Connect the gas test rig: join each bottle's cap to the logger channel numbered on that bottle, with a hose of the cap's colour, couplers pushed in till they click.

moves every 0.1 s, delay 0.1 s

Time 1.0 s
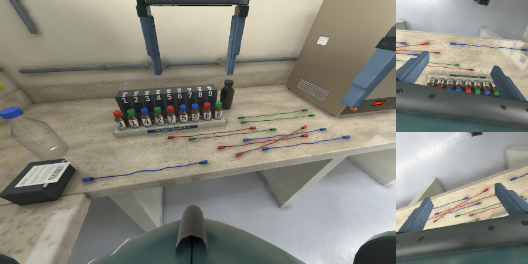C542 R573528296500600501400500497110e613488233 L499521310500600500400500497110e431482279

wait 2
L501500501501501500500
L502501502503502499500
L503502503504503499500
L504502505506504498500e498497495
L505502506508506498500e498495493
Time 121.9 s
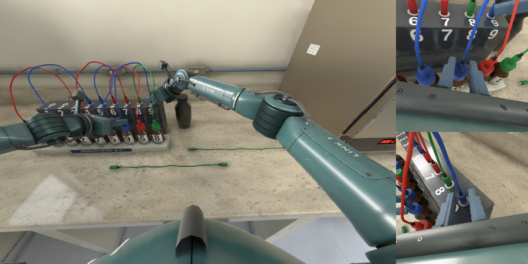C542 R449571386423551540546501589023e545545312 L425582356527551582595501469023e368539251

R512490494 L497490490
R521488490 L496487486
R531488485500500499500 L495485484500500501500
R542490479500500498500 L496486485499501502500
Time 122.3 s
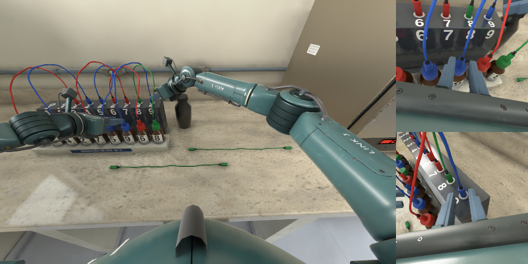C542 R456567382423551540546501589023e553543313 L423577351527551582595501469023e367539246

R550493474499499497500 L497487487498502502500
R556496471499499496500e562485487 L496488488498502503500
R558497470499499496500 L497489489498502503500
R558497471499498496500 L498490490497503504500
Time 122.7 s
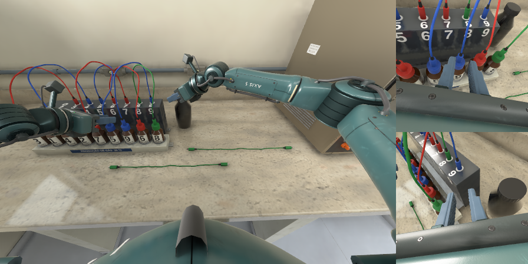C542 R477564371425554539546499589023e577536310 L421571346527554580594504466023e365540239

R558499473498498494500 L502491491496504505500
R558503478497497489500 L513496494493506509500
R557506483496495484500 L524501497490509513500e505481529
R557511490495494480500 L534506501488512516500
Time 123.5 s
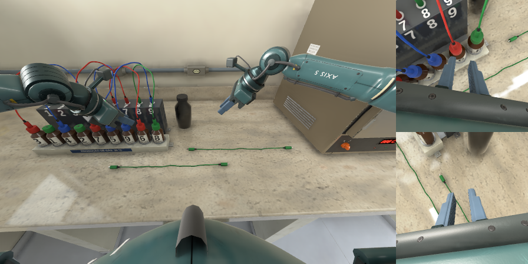C542 R522569358449582526535491593023e606531295 L439572343521580556578521441023e373527261

R559512495494493475500e503489495 L543508503485515520500e551471555
R559512496494494475500 L542508503485514520500e557477551
R558512496494494476500 L542509503485514520500e561483546
R555515496494494477500 L540511504486514519500
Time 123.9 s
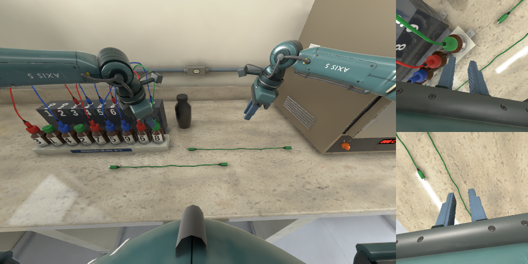C542 R547574355480597515522489597023e608526292 L457575345503594533556526421023e393514285

R552518496495495478500 L537516504487513517500
R546523497496496481500 L533522503488511515500
R541527497496496483500 L529527502490510514500
R539530497496496485500 L527530503491510513500
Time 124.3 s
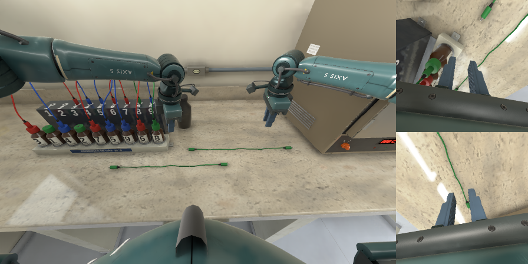C542 R569582354509599507511491599023e610526291 L473582346483597515534520408023e419514300

R537531498497496485500 L526531504491509512500
R536531498497496485500 L526531504491509512500
R536530498497496485500 L526530504491509512500
R535529498497497486500e499507502 L525529503492509512500
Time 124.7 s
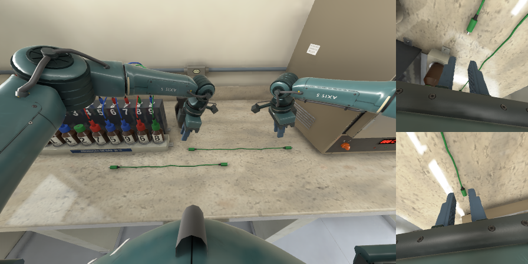C542 R587597352534594503503496600023e611530291 L486596348464593503516510402023e441523307

R532526498497497488500 L523526503493508510500
R524519499498497490500 L518520503495506508500
R516513499499498493500 L512513502497504505500
R507506500 L506506501498502502500
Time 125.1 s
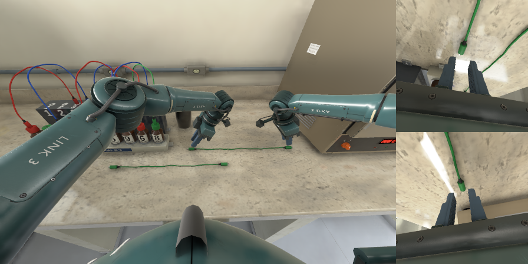C542 R599607351549587501498500600023e611533291 L495606349451587498505501400023e462535307

R502502500
hold
hold
R502504500 L497505501501500500500
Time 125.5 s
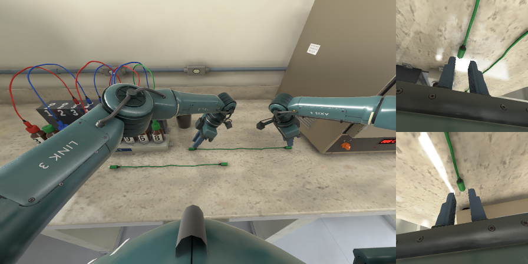C542 R600608351550587501498500600023e611534291 L496607349451587498504499400023e466537306

R505509500 L494510501501501501500
R507513499499501500500 L493515501
R507515499 L493516501500501500500
R505514500 L495514501500501500500
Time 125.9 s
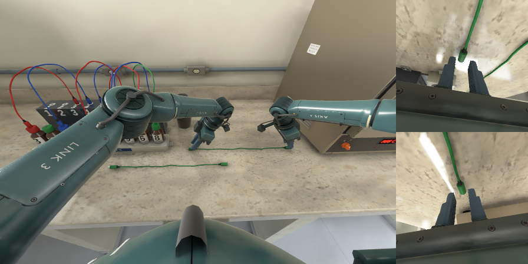C542 R603612351550587500499500600023e611535291 L493611349450586499503500400023e465539306

R502512500 L498511500
R500508500 L501508500
R500506500 L500506500
hold
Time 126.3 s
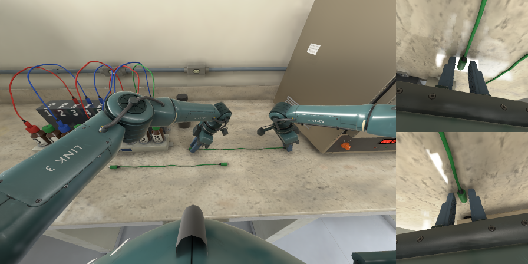C542 R603616351550587500499501600023e610538292 L493616349450586499502500400023e464542306

L500501500
hold
hold
R500502501500500500477 L500501501500500500477
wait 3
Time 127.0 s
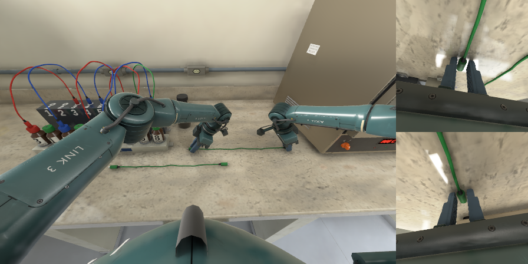C542 R603616352550586501498500600014e610538293 L493616349450586499502500400014e465542306

hold
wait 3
R500500499 L500500500
R500498499 L500498500
R499492499 L500492500
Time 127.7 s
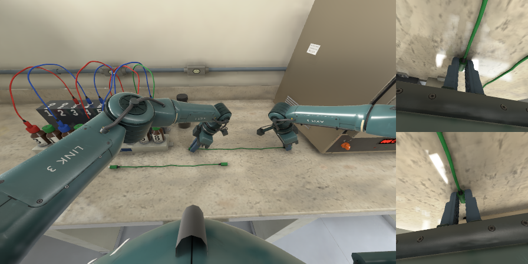C542 R603616351550586501498500600012e610538292 L493616349450586499502500400012e465542306

R496484499501501501500 L500483500500500499500
R488477498502502504500 L496477498501499496500
R477471496504505508500 L488472497502498491500
R464469495507508513500 L478470495503497486500e444464504
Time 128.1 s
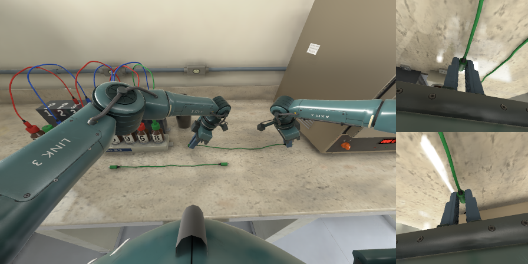C542 R600609351546589501501498600012e611535291 L491609349453588500503502400012e461537307

R453469493510510517500 L469469493503496481500e428463498
R446469492511511520500 L464468491504496477500
R444469492511512522500e506490491 L463468491504496476500
R443470493512512522500 L463468491504496476500
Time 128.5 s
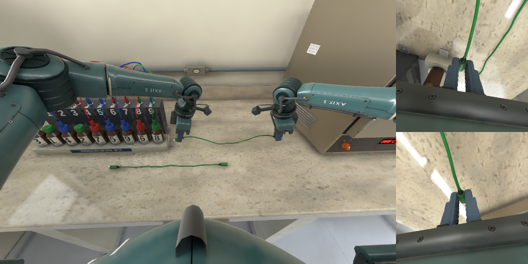C542 R579596348523597510518486597012e614531287 L478595346480598504509506401012e432523306

R442471493512512522500 L463470491504496477500
R441475493511511521500 L462472491504496478500
R440479493511511520500 L460476492504496478500
R439485493511511519500e495498506 L458479492504496479500
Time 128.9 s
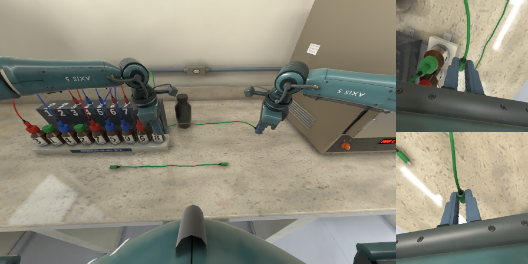C542 R555584345496597525540479589012e616529285 L462583342513599511517508402012e399520293

R437488493510510519500e491496510 L457482492503496480500
R437490493510510519500e485498515 L457482492503496480500
R437490493510511519500e482500518 L457483492504497480500
R436490492511511519500e478500521 L456482491504497480500
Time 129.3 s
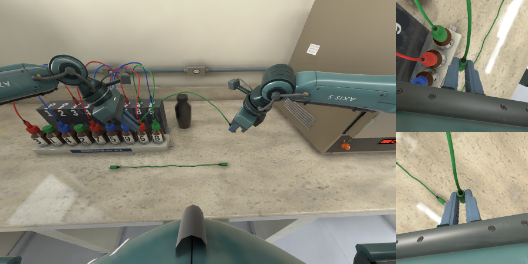C542 R528578342475588541559480578012e611528289 L444575339541589518525507403012e378528272

R437488492511510519500 L456482491504496480500
R438488493510510519500 L456482492504496481500
R438488493510511519500 L456481492504497481500
R440488493510510519500 L457482492503497481500
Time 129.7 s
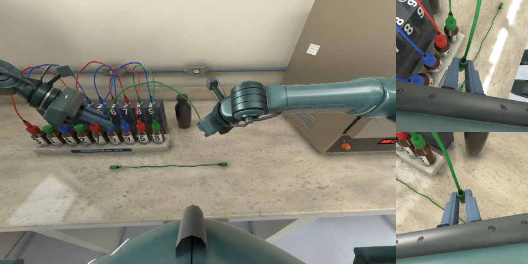C542 R504574339463574556572485567012e599529300 L428568335561575525531506405012e368536252

R443488493510510519500e450511523 L458482492503497481500
R453489494509508516500 L465485493503497484500
R466492495506506511500 L475489495503498489500
R481495498503504506500 L487493497502499494500
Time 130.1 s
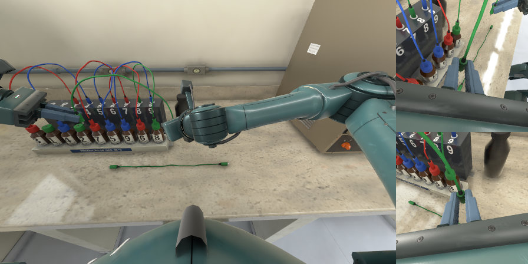C542 R479568336455553572584498555012e579533310 L409560331579553532537501407012e366540240

R493498500 L495497499
R499500500501500501500
hold
hold
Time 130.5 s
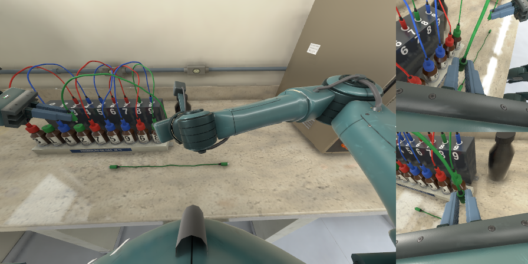C542 R475568336454550574585500553012e573535311 L407559331580550533537501407012e365540238

hold
B500501500
R500500500 B500504500
B500507500
B500511500
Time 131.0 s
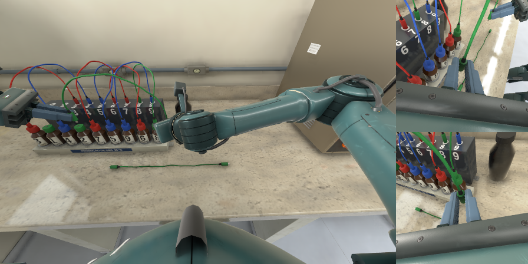C542 R475568336454550574585500553012e573535311 L407559331580550533537501407012e366540238

B500515500
B500519500
B500522500
B500525500
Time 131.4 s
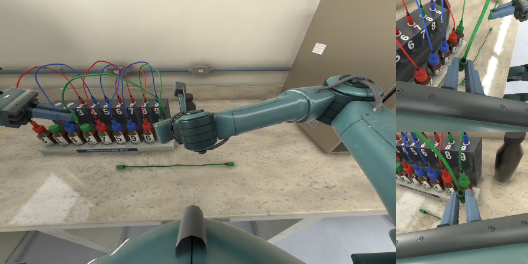C542 R475568336454550574585500553012e574535311 L407559331580550533537501407012e367540238

B500528500
B501530500
B501532500
B500535500
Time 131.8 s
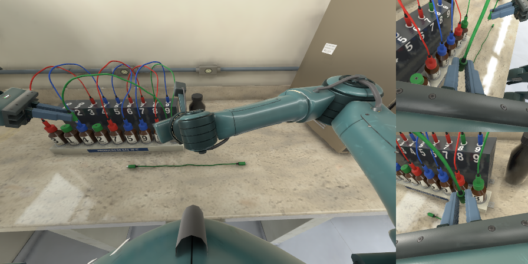C542 R475568336454550574585500553012e575535311 L407559331580550533537501407012e367540238

B500537500
B500538500
B500539500
B500539500
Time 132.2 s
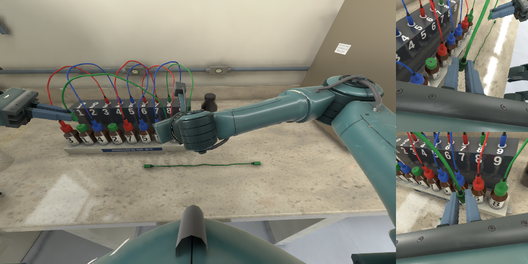C542 R475568336454550574585500553012e575535311 L407559331580550533537501407012e368540238

B501540500
B501539501
B500539500
B500538500
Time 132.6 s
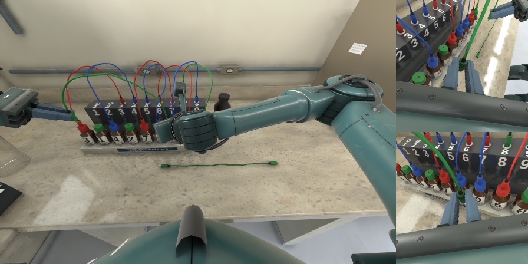C542 R475568336454550574585500553012e575535311 L407559331580550533537501407012e368540238

B500537500
B500535500
B500533500
B500531500
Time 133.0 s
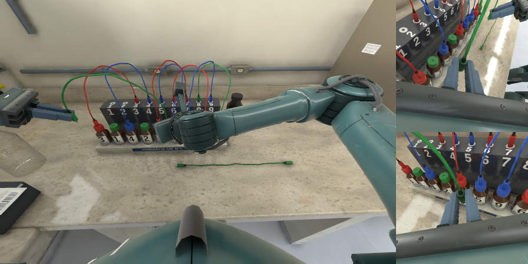C542 R475568336455550574585500553012e575535311 L407559331580550533537501407012e367540238

B500528500
B501525500
B501522500
B500519500
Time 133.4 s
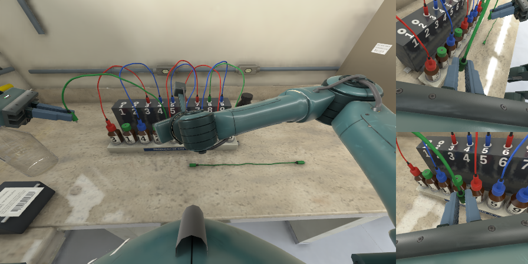C542 R475568336455550574585500553012e575535311 L407559331580550533537501407012e367540238

B500515500
B500511500
B500507500
B500504500
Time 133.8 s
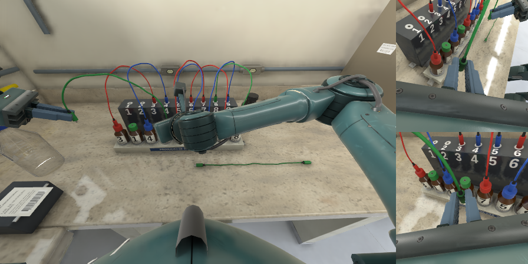C542 R475568336455550574585500553012e574535311 L407559331580550533537501407012e366540238

hold
hold
L499500501
R500500502 L495501508
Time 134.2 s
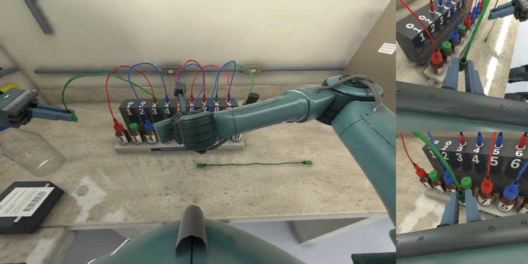C542 R475568336454550574585500553012e573535311 L407559331580550533537501407012e365540238

R499500505 L490502517
R498500510 L481505531
R497499514 L475506542
R497499515 L473506546
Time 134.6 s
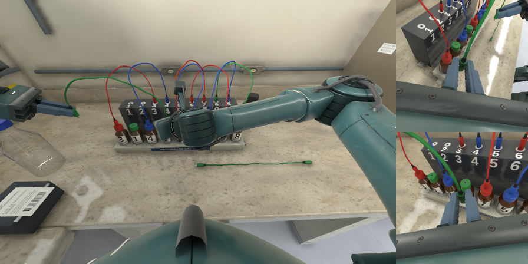C542 R475568338455550574585500553012e573535311 L401560340580550532537500407012e366539246

R497499514 L474506545
R497500512 L481506541
R496501512 L493505538
R495503513 L509504533
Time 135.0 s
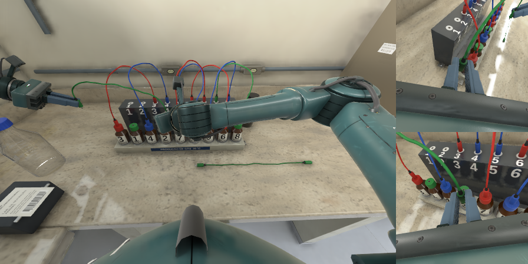C542 R474568344454550574585500553012e573535311 L392563358581550532537500407012e374538268

R495504512 L526503526
R494505510500499500500 L536502520e506498509
R493506509 L540501517e504496505
R493506510 L542501517
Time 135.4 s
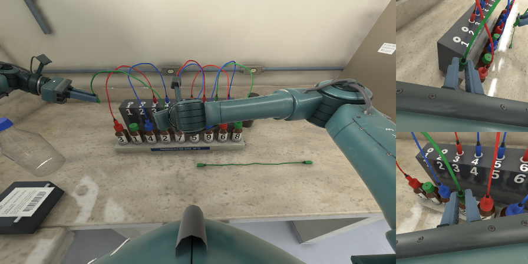C542 R471570349454550574585500553012e571537312 L403564369580550532537500407012e381539279

R494506511e494501501 L542501516
R494506511e493500501 L542501516
R494506510 L542501516
R494506509 L541502516
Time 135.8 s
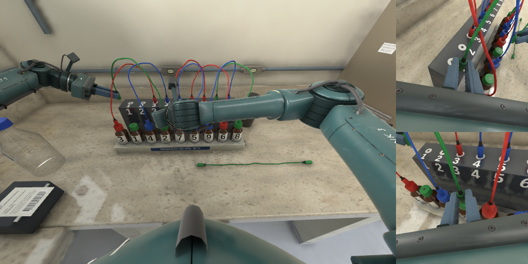C542 R468572354454550574585500553012e568538312 L421564376580550532537501407012e384538283

R494506510 L539502516
R494504508 L533501513499500499500
R496503505 L523500509
R498502503 L513500505
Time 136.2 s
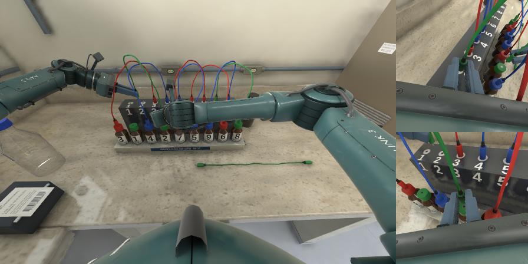C542 R466574357454550573585500553012e566539313 L436565382581550532537500407012e390538288

L505500502
hold
hold
R500503499499500500500 L500504500
R499506498498500501500 L499507500501500501500
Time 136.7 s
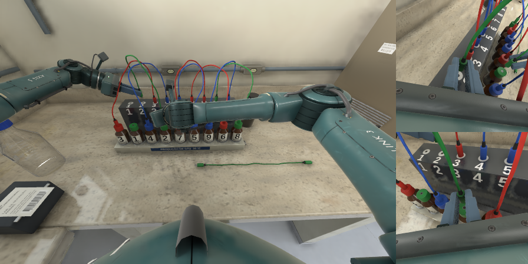C542 R466575358454550574585500553012e565540313 L438565383581550532537500407012e392538290

R499508498 L499509500
R499508498 L499509499
R499507499 L500508500
R500506499 L500506500
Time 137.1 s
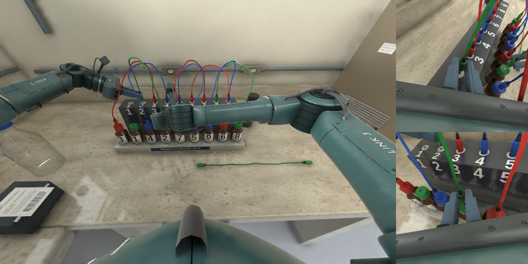C542 R465578357453551573585501553012e565542313 L438569383580550532537501407012e391539290

R500506500 L500506500
R500506500 L500506500
R500506500499500500500 L500507500499500500500
R500508500498500499500 L500509500499500501500
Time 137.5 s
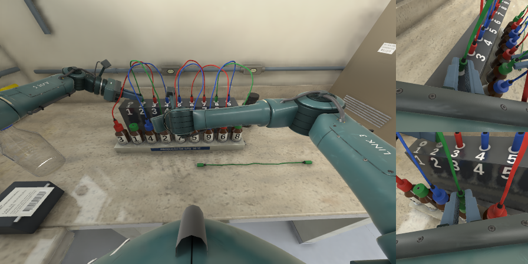C542 R465580357453550573585501553012e565544313 L438571383580550533537501407012e391541290

R500511501 L500512501498500502500
R500515501497500498500 L500516501
R500518501496500498500e497503500 L500520501497500503500
R500522501495500497500e497503500 L500524502
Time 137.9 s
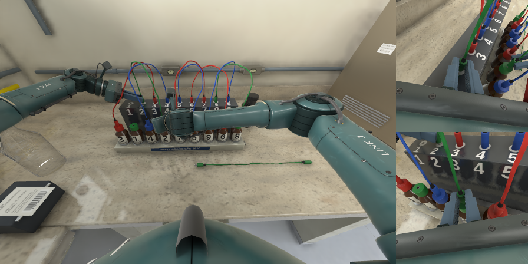C541 R465581358453550573585501553012e564545314 L438572383580550533537501407012e391542291

R500525502494500497500e496505500 L500528502496500504500
R499528502e496508500 L500529502
R499529502e496507500 L501529502495501504500
hold
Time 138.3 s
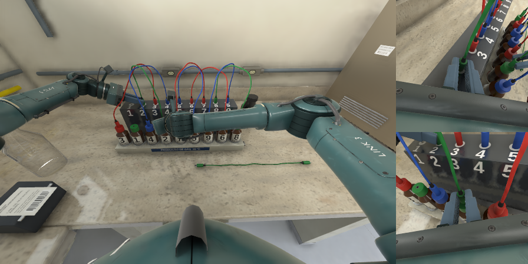C541 R465582359453550573585502553012e564546315 L438575384580550534538501408012e391543292

R500526502493500496500
hold
hold
R500517501494500497500 L500521501496501504500
R500511501495500498500 L500514501497501504500
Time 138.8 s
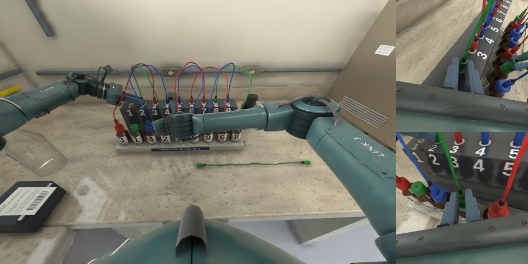C541 R465583359453550573585501553012e564546315 L438574384580549533538500408012e392543293

R500506501497500499500 L500507501499501503500
R500501500499500499500 L500501501500500501500
R500499500500500500500 L500499501
R501497500 L500497501
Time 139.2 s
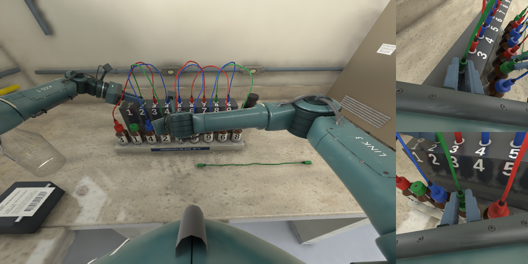C542 R465583357453551573585502553012e564545313 L438574383580550533538500407012e391542290

hold
hold
R500497500500500500511 L500497500501500500511
hold
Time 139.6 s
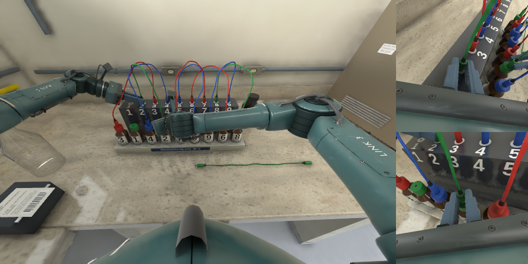C542 R465583357453551572585502553012e565545313 L438574382580551532537500407012e391542290

hold
hold
R501502500 L499501501
R501500499 L499500500
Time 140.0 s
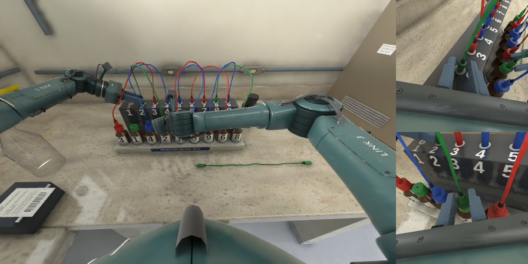C542 R465582357453551572585502553023e565545313 L438573383580550533537501407023e391542290

R502497496 L497497498
R505493492 L492493496
R507489489 L484489493
R509487487500500499500 L474487490500500501500
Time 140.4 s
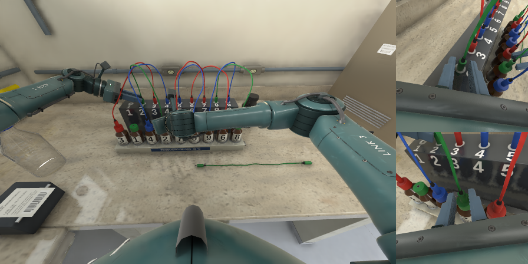C542 R466581355453551572585502553023e566544313 L437572382580550533537500407023e390541289

R508486486499499498500 L463488486500500502500
R508487488499499497500e507484498 L452491481499501502500
R506488489499499497500e505484498 L445494478499501503500e486495483
R506489490498499497500 L442496477499501504500e489490485
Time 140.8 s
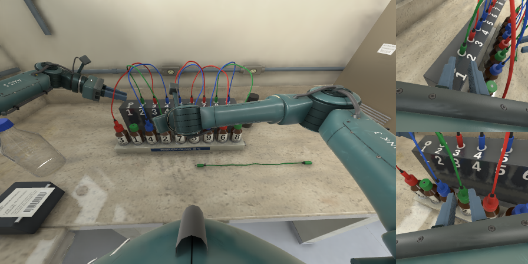C542 R470574350454552572584500554023e569538312 L422566376579552532537501407023e385539284

R507488490498498497500 L444495476500501504500
R510492490497497495500 L447499476499501504500
R518493491496496493500 L463500478498501507500
R530497492495495490500 L489503480497502511500
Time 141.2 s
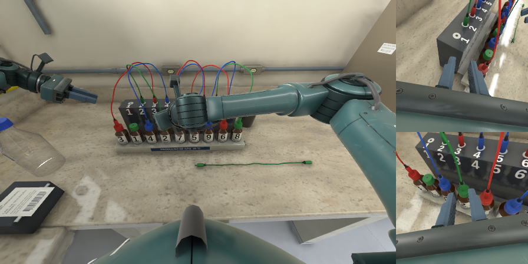C542 R473569346455557569582498557023e572533311 L398564366576557531536502407023e381536278

R543502493493493487500e536484487 L517506481497503514500
R553506493491491484500e542483482 L539509483497503517500
R559508493490490483500 L551511484496503519500
R563509493490489481500 L556511484495503520500
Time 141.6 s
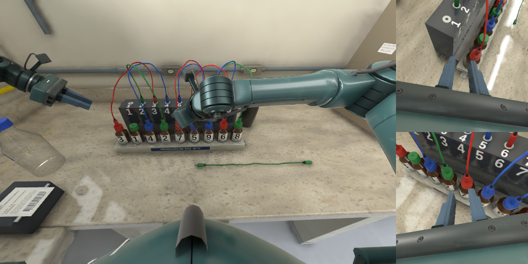C542 R490569342460571558575489565023e586527306 L402566358565572526532505405023e376533270

R565509493490489480500 L558511483495504520500
R566508493489489480500 L559512482496504520500e511481513
R567508493489489480500 L558511483496504520500e518477520
R567508493489489480500 L558511483495504520500e526476528
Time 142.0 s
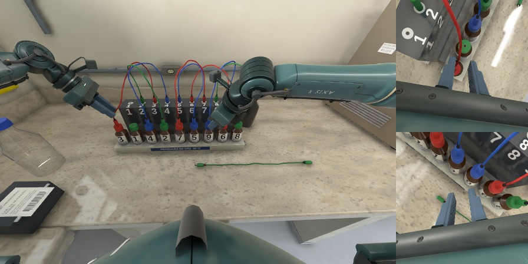C542 R517573339473587541559481578023e603525296 L426571351541589518526507404023e377527271

R568508494489489480500 L557511483495504520500e534476533
R568507494489489480500 L557510483495503520500
R566508494490490481500 L554511483495503520500
R562511495491491482500e515502483 L551514484496503519500
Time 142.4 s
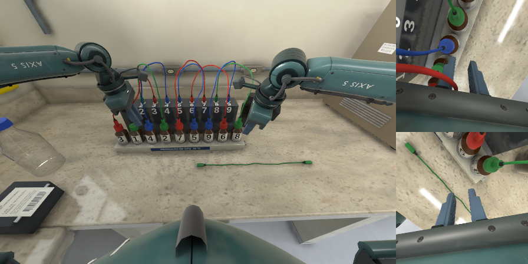C542 R545576336494597524540480590023e614525286 L450575344514598510518508402023e391516283

R557515495492491483500 L547517486497503516500
R550519496493492485500 L542520488497503514500
R545523496493494487500 L543521487497503512500
R544525496494494489500 L549519485498504512500
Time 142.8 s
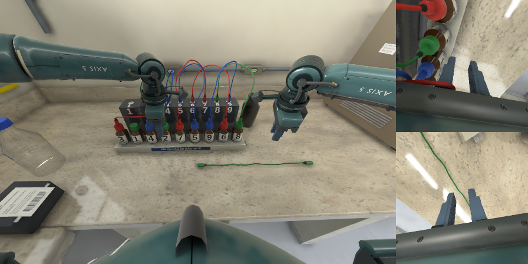C542 R569582334515598513523484596023e621527279 L467584339489599504513506401025e413512296

R546527495495494490500 L557518482498505513500e565501519
R500497498501501503500 L507497497500500501500 B500500500
hold
hold
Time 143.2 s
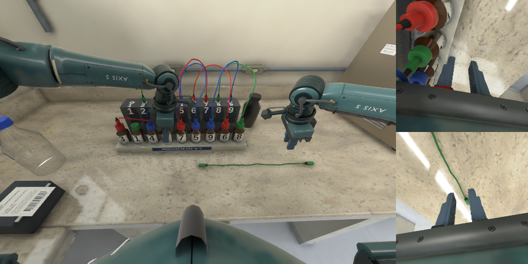C542 R580589333524597508516488598023e623530277 L469589339486599500516503401025e416515299

hold
hold
L514496496
L514496496
